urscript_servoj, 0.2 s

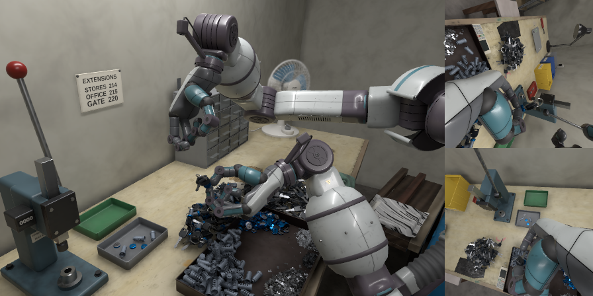R joints 114 41 -50 101 84 -99 120, 781 -101 1068, -5 78 -63, 51 -52 -68, 24, tips 24 27 134, 25 89 135, 9 54 93. L joints 71 4 -48 121 -25 -95 172, 758 -97 965, 90 -42 9, -36 -64 67, 0, tips 25 -45 133, 27 -71 135, 9 -56 78. Torso joints 284. Camera 882 465 1290, -25 -89 -38, -97 26 3
servoj([1.9951, 0.7166, -0.8691, 1.7569, 1.4605, -1.7305, 2.0954]) # right
rq_move(203) # right
set_thumb([0.024, 0.027, 0.134]) # right
set_index([0.025, 0.089, 0.135]) # right
set_middle([0.009, 0.054, 0.093]) # right
servoj([1.2436, 0.0680, -0.8394, 2.1055, -0.4362, -1.6552, 3.0032]) # left
rq_move(255) # left
set_thumb([0.025, -0.045, 0.133]) # left
set_index([0.027, -0.071, 0.135]) # left
set_middle([0.009, -0.056, 0.078]) # left
set_torso([0.284])

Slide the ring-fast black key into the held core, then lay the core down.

servoj([1.9993, 0.7157, -0.8671, 1.7521, 1.4612, -1.7335, 2.0931]) # right
set_thumb([0.024, 0.026, 0.134]) # right
set_middle([0.009, 0.054, 0.092]) # right
set_thumb([0.026, -0.049, 0.132]) # left
set_index([0.028, -0.067, 0.133]) # left
